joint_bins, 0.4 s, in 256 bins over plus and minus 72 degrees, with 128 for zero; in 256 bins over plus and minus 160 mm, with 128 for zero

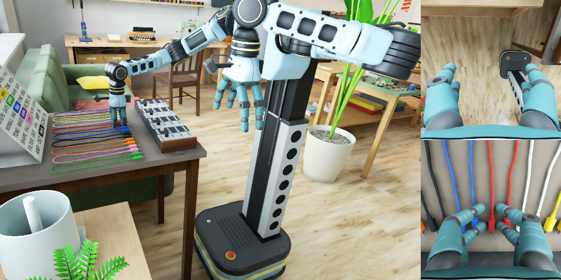R joints 45 32 -51 67 51 -82 113, 549 -266 18, 3 0 -100, 0 -100 0, 17, tips 19 -17 131, 19 16 131, -19 17 131, -19 -17 131. L joints 90 89 -77 123 -83 101 -55, 368 362 291, 0 0 -100, 0 -100 0, 112, tips 19 66 131, 19 -66 131, -19 -66 131, -19 66 131. Torso joints 758. Base. Camera 699 867 525, -42 -79 -46, -90 43 8

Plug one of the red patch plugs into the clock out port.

129 130 129 131 129 125 129 40 128 128 128 128 128 128 128 127 128 128 129 128 128 128 128 128 128 128 128 255 128 128 128 128 128 128 128 128 128 128 128 128 128 128 128 128
